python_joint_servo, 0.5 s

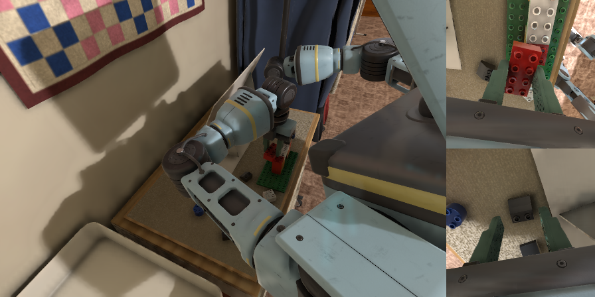R joints 117 21 -105 62 97 -77 -71, 637 -179 61, 0 0 -100, 94 35 0, 46. L joints 106 11 -80 97 80 -100 17, 450 -14 118, -1 1 -100, -92 -39 0, 30. Torso joints 395. Base. Camera 51 396 668, 63 -36 -69, -55 -83 -7
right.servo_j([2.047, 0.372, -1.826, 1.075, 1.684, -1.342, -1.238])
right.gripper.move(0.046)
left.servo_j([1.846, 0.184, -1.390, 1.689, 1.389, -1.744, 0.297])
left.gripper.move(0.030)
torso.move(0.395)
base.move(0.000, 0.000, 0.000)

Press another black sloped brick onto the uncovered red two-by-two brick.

right.servo_j([2.046, 0.372, -1.826, 1.076, 1.683, -1.340, -1.236])
left.servo_j([1.831, 0.014, -1.407, 1.489, 1.342, -1.717, 0.417])
left.gripper.move(0.000)
